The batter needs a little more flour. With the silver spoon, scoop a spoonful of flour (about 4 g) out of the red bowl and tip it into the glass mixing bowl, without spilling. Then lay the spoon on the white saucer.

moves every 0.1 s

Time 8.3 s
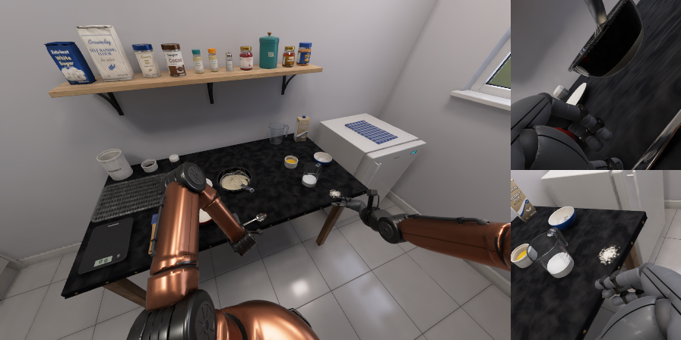C540 R580630354432544559573542554080t513490603i518589604m503590605r489590602e592546259 L473682364483592534540538417017t513475604i520446605m505446605r491466555e449587339

L499509499
L500497500
L502486500
L508481502501500497500
L516482503503500495500
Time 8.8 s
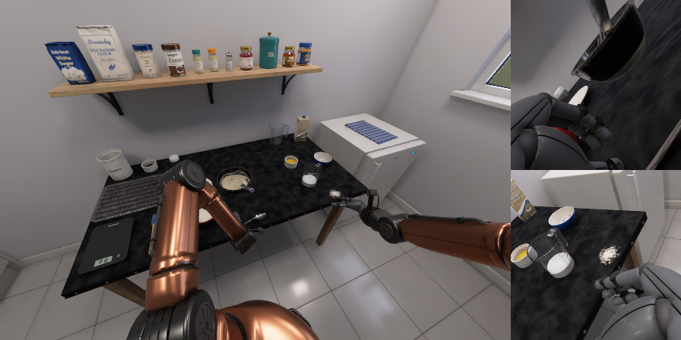C540 R580630354432544559573542554080t513490603i518589604m503590605r489590602e592546259 L476678365486592536541538417017t513476604i520446605m505445605r491466555e449585339

L523488505504500494500e505498501
L528494506504500492500
L524498505503500493500
L517499504502500495500
L509499502
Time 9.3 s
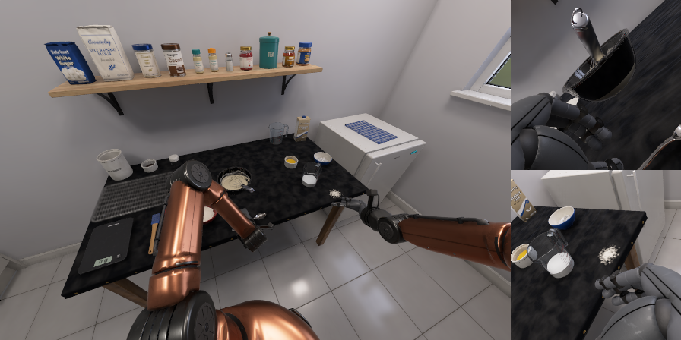C540 R580630354432544559573542554080t513490603i518589604m503590605r489590602e592546259 L488675368496591541545538419017t513476604i520446605m505445605r491466555e453586339

hold
hold
L500500499
L500501499
L500509499
L500517500501499500500
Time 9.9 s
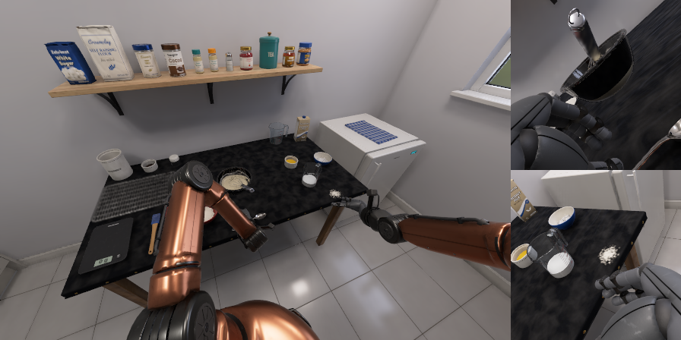C540 R580630354432544559573542554080t513490603i518589604m503590605r489590602e592546259 L488677368496591540545538419017t513476604i520446605m505445605r491466555e454587340

L500517500
L500514499
L500511499
L500509500
L500505500
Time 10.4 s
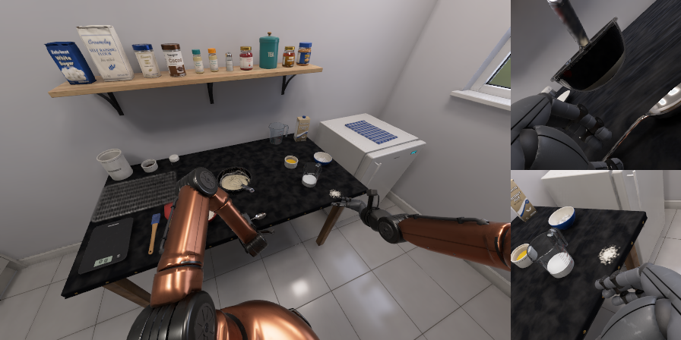C540 R580630354432544559573542554080t513490603i518589604m503590605r489590602e592546259 L488685368496591541546539420017t513475604i520446605m505445605r491466555e456594341

hold
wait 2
L499501501t500497500i500504500m500504500
L499502502
L499502503m500504500
L499501502t500498501i500504500m500505500
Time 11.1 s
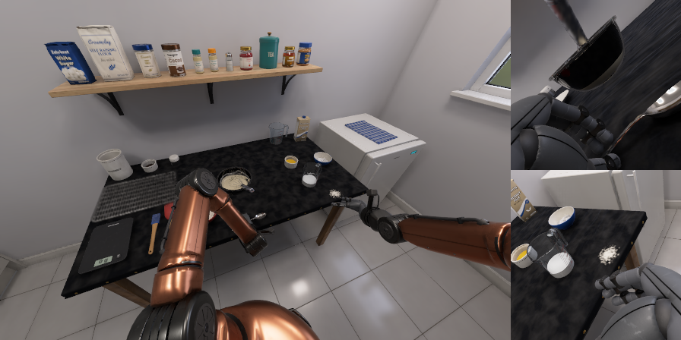C540 R580630354432544559573542554080t513490603i518589604m503590605r489590602e592546259 L488685368496591541546538420009t513471603i520449605m505449605r491466555e456595341

L498500501i500504500e495500500
L499499500t500499501i500504500m500505500e495500500
L500498500t499502500i500504500m500505500
L500497500t499500500i500502500m500501500
L500496500t500491497i499503499m500503498
